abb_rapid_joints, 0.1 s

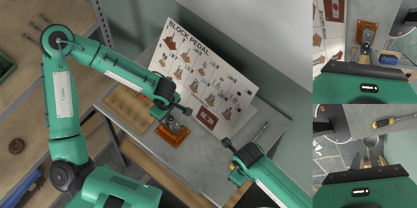R joints 122 41 -110 127 -69 77 -11, 425 -145 203, -1 1 -100, 100 0 -1, 29. L joints -50 139 44 126 106 -61 -21, 455 206 129, 0 0 -100, -100 0 0, 28. Torso joints 605. Base. Camera -24 -319 1857, 26 31 -91, 65 -75 -7
T_ROB_R: MoveAbsJ [121.7,41.4,-110.0,127.2,-69.3,77.5,-10.7], vmax, fine, tool0;
T_ROB_R: g_MoveTo 28.8;
T_ROB_L: MoveAbsJ [-49.9,138.8,44.5,126.4,105.9,-60.7,-21.0], vmax, fine, tool0;
T_ROB_L: g_MoveTo 28.0;
Set_torso [604.8];
Set_base [0.0,0.0,0.0];

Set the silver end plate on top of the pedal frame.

T_ROB_R: MoveAbsJ [121.8,41.4,-110.0,127.2,-69.2,77.5,-10.8], vmax, fine, tool0;
T_ROB_L: MoveAbsJ [-50.0,138.8,44.4,126.4,105.7,-60.6,-21.0], vmax, fine, tool0;
T_ROB_L: g_MoveTo 38.0;
Set_base [0.2,0.0,0.0];
